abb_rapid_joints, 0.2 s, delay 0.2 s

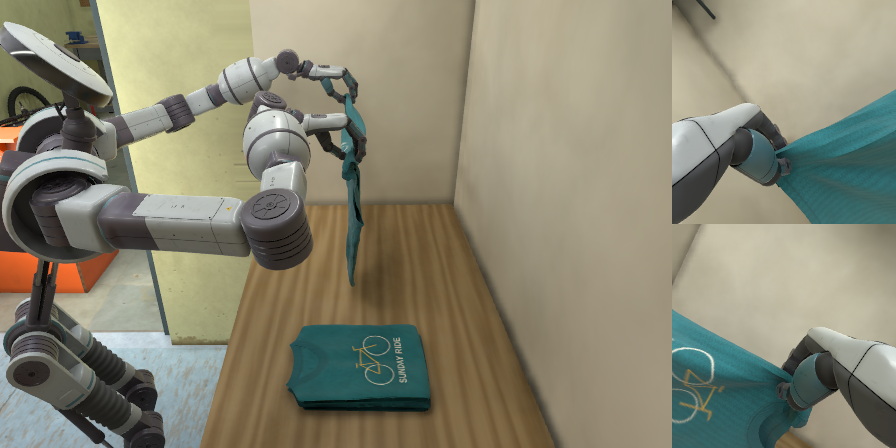R joints 115 47 -79 124 32 -102 84, 733 -175 496, 47 -17 -86, 81 -31 50, 2, tips 22 51 151, 28 73 154, 6 73 154. L joints 101 48 -57 74 81 -46 -5, 970 330 494, 45 -21 -87, -79 36 -49, 2, tips 22 -51 151, 30 -74 155, 6 -72 154. Torso joints 498. Base. Camera 163 -1316 994, 36 80 -48, 91 -42 -1
T_ROB_R: MoveAbsJ [115.2,46.9,-78.5,123.6,32.3,-101.9,83.7], vmax, fine, tool0;
T_ROB_R: g_MoveTo 1.8;
T_ROB_R: Set_thumb [22.1,50.6,151.1];
T_ROB_R: Set_index [28.1,72.8,154.4];
T_ROB_R: Set_middle [5.8,72.8,154.2];
T_ROB_L: MoveAbsJ [100.7,48.3,-56.7,73.7,80.7,-46.4,-5.2], vmax, fine, tool0;
T_ROB_L: g_MoveTo 1.5;
T_ROB_L: Set_thumb [22.1,-51.2,151.3];
T_ROB_L: Set_index [29.7,-73.9,154.8];
T_ROB_L: Set_middle [5.8,-72.4,153.8];
Set_torso [498.4];
Set_base [0.0,0.0,0.0];

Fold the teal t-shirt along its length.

T_ROB_R: MoveAbsJ [114.9,47.1,-78.4,122.0,32.2,-100.4,82.7], vmax, fine, tool0;
T_ROB_R: g_MoveTo 0.0;
T_ROB_R: Set_thumb [24.8,73.2,141.3];
T_ROB_R: Set_index [28.7,54.1,146.8];
T_ROB_R: Set_middle [6.4,64.0,150.1];
T_ROB_L: MoveAbsJ [101.5,46.8,-57.2,71.4,81.4,-46.5,-6.5], vmax, fine, tool0;
T_ROB_L: g_MoveTo 0.0;
T_ROB_L: Set_thumb [24.5,-74.9,141.0];
T_ROB_L: Set_index [29.6,-53.4,146.5];
T_ROB_L: Set_middle [6.2,-63.9,150.0];
Set_base [0.0,0.1,0.0];
